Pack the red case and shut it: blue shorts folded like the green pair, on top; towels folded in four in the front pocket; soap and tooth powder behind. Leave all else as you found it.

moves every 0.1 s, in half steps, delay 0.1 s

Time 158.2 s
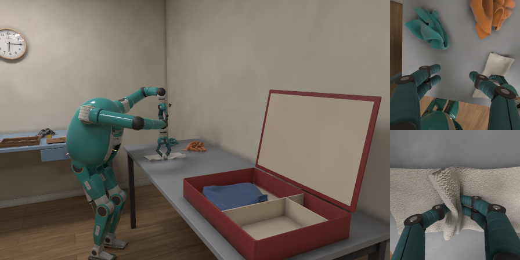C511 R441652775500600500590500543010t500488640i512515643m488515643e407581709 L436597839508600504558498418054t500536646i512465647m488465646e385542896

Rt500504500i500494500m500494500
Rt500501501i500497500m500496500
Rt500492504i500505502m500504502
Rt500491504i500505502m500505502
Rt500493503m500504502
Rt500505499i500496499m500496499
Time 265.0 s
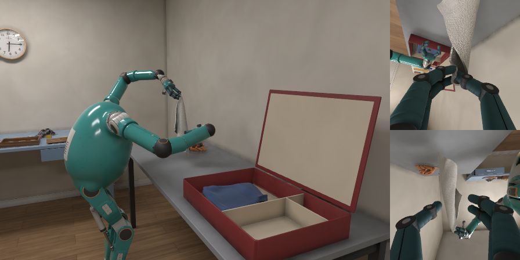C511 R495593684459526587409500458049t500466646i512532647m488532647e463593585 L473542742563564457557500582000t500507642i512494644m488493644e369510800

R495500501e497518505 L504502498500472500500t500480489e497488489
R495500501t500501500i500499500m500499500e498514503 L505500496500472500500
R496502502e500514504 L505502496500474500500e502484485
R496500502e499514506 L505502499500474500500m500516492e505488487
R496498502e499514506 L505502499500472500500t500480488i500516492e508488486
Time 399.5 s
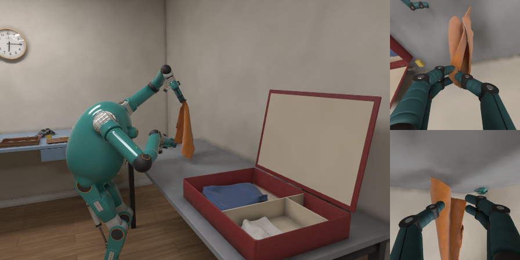C511 R459619713530547583406500534038t500472646i512527647m488527647e436612592 L479549746547588501492503600000t500507643i512493644m488492645e420528807

hold
hold
hold
hold
hold
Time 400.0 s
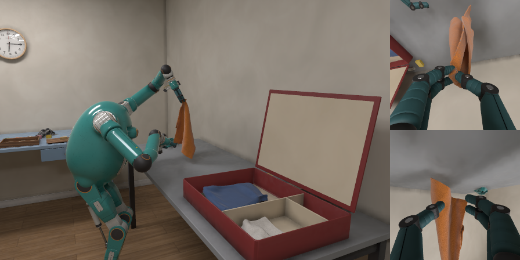C511 R459619713530547583406500534038t500472646i512527647m488527647e436612592 L479549746547588501492503600000t500507643i512493644m488492645e420528807

hold
hold
hold
hold
hold
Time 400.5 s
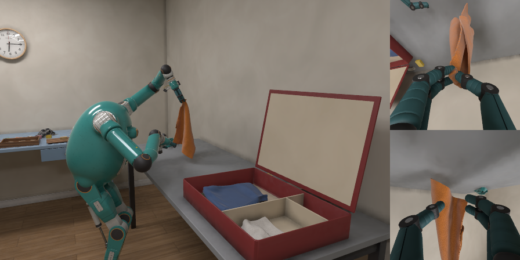C511 R459619713530547583406500534038t500472646i512527647m488527647e436612592 L479549746547588501492503600000t500507643i512493644m488492645e420528807

hold
hold
hold
R493500524497508501500
R486498545494516503500i500501500
R483496555494520503500
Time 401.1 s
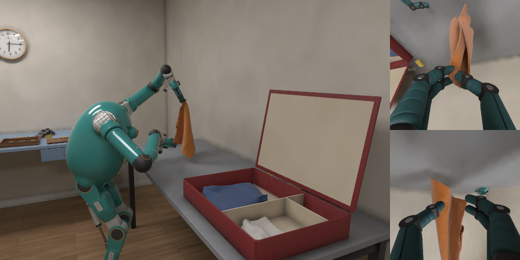C511 R458619716533548581407500537038t500472646i512527647m488527647e438616600 L479549746547588501492503600000t500507643i512493644m488492645e420528807

R484496556492522502500t500499500m500501500
R484496556492522502500
R484496553494520503500 L500500500498500499500
R489500547495518504500
R495502541496516502500
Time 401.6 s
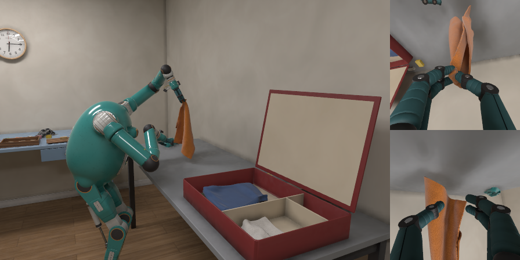C511 R455618730545554571416500554040t500471646i512528647m488528647e442622626 L479549746547588500492504600000t500507643i512493644m488492645e420528807

R497504537497516501500
R499504538497516501500
R498504540497516501500
R497504537497514501500
R499504522499508502500
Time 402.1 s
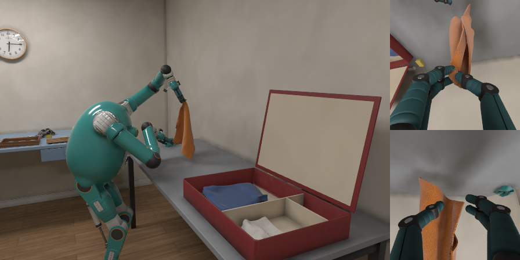C511 R454619741555557562425500566040t500471646i512528647m488528647e441622643 L479549746547588500492504600000t500507643i512493644m488492645e420528807

hold
hold
R500500500500500500500
Rt500501500m500499500
R511500509
